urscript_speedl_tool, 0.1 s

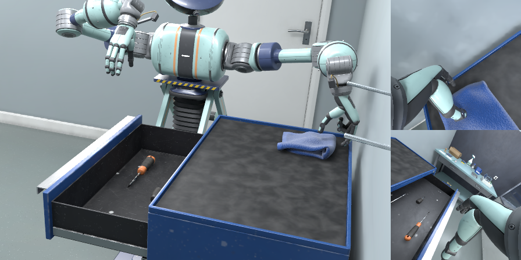R -212 438 1591, 0 100 0, -29 0 -96, 96, tips 15 -12 123, 21 106 124, 4 106 125, -13 107 122. L 456 566 1397, -38 92 12, -88 -40 27, 43, tips 15 -7 124, 15 -87 125, 7 -44 74, -10 -41 66. Camera 779, 2 38 93, 100 -6 0

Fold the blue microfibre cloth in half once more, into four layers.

speedl(in_tool([0.000, 0.000, 0.000, 0.00, 0.00, 0.00]), a=5) # right
rq_move(0) # right
set_thumb([0.000, 0.000, 0.000]) # right
set_index([0.000, 0.000, 0.000]) # right
set_middle([0.000, 0.000, 0.000]) # right
set_ring([0.000, 0.000, 0.000]) # right
speedl(in_tool([-0.005, 0.041, -0.113, 0.22, 0.03, 0.01]), a=5) # left
rq_move(140) # left
set_thumb([0.000, 0.000, 0.000]) # left
set_index([0.000, 0.000, 0.000]) # left
set_middle([0.000, 0.000, 0.000]) # left
set_ring([0.000, 0.000, 0.000]) # left
